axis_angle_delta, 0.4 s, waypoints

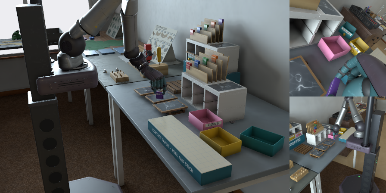R 442 -80 122, 15 -6 -99, 50 -86 13, 20, tips 15 22 125, 15 71 125, 6 44 66, -10 41 58, -22 40 53. Base. Camera -104 -1332 630, 33 87 -36, 93 -36 -3

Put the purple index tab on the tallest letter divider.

position: 8.7 -1.9 7.0; rotation: -0.85 0.16 -0.50 13.1; gripper: 0.5; thumb: 0.1 0.8 -0.1; index: 0.1 -0.8 -0.2; middle: 0.0 0.1 -0.3; ring: -0.1 0.1 -0.2; little: 0.0 0.1 -0.2
base: 0.0 0.0 0.0
